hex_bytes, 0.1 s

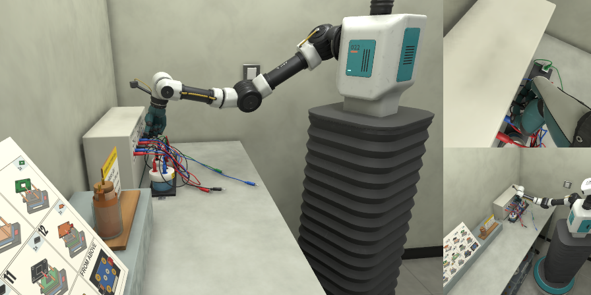R -287 366 1148, -25 81 -53, -13 52 85, 0, tips 17 36 106, 18 56 109, 6 45 63, -10 44 56, -22 42 51. Base. Camera 512, 0 33 95, 100 0 0

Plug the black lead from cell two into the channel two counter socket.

80C7F6807800800800FFF8098197E680B7E77E6800800800800800800800800800800800800
